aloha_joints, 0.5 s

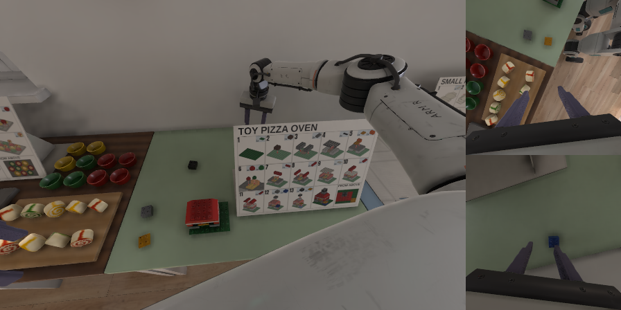R joints 91 29 -110 50 -80 74 -120, 629 -306 64, 6 -4 -100, 64 77 0, 56. L joints 108 85 -99 127 -84 96 -32, 330 360 177, 0 0 -100, -96 -27 0, 76. Torso joints 307. Base. Head -20 50. Camera 143 -26 531, 60 -22 -77, -34 -94 0
[1.884, 1.478, -1.731, 2.221, -1.458, 1.671, -0.550, 0.60, 1.588, 0.498, -1.913, 0.865, -1.402, 1.290, -2.095, 0.44, 0.307, 0.000, 0.000, 0.000, -0.348, 0.872]

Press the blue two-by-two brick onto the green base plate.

[1.883, 1.479, -1.731, 2.221, -1.458, 1.671, -0.551, 0.60, 1.547, 0.408, -1.893, 0.761, -1.410, 1.273, -2.294, 0.44, 0.307, 0.000, 0.000, 0.000, -0.345, 0.872]
